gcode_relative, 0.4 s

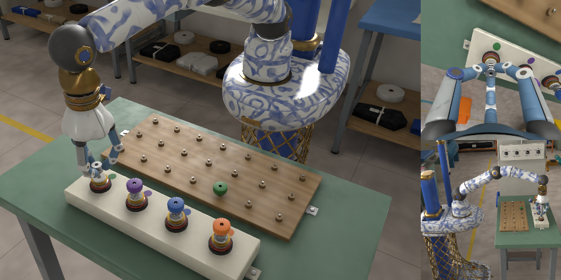R 668 -102 974, 0 -1 -100, 15 99 -1, 16, tips 0 -16 146, 14 8 146, -14 8 146. Base. Camera 1065 374 1498, -69 -38 -62, -50 87 2

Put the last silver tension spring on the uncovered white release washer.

G91 G1 X-0.2 Y0.6 Z-7.9 A0.0 B0.0 C0.0 S0.9
